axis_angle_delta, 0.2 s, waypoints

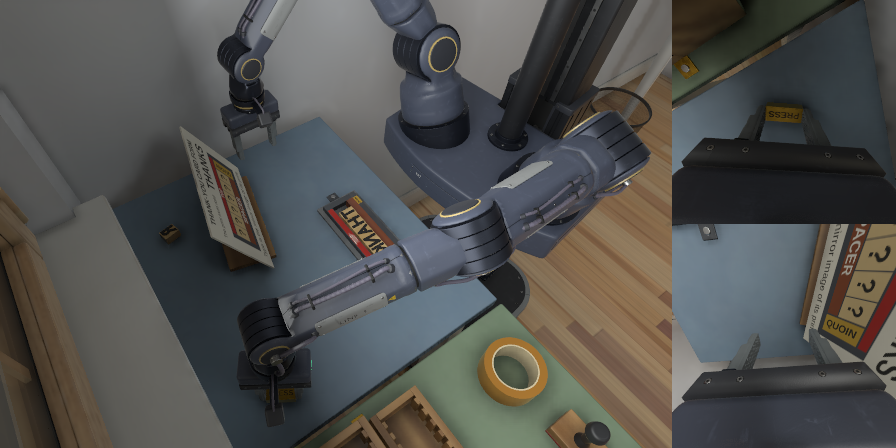R 412 -361 103, 0 0 -100, 99 -14 0, 70. L 697 78 28, 5 5 -100, 77 -64 0, 51. Base. Camera 791 314 849, -40 -43 -81, -74 67 1

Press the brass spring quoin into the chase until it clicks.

right position: 0.0 0.0 0.0
left position: 0.0 -0.1 0.0; rotation: 0.79 0.28 -0.54 0.1; gripper: 4.1
